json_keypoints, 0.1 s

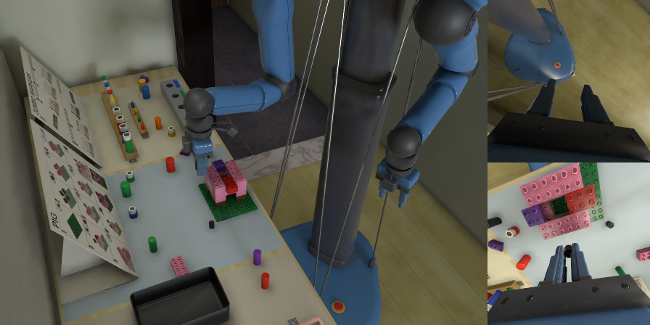R 309 -257 128, 1 -2 -100, 61 79 -1, 14. L 73 217 108, -19 1 -98, 9 100 -1, 46. Base. Camera 1059 440 1056, -60 -44 -67, -59 81 0
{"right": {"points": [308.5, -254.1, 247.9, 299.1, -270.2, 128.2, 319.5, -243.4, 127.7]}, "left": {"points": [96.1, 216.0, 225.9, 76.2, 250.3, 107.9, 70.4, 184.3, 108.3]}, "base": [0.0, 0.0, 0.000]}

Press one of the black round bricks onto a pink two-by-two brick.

{"right": {"points": [286.6, -218.2, 253.7, 282.4, -228.8, 133.8, 291.8, -211.0, 133.6]}, "left": {"points": [96.2, 215.8, 225.9, 76.4, 250.1, 107.9, 70.6, 184.1, 108.3]}, "base": [0.0, 0.1, 0.000]}
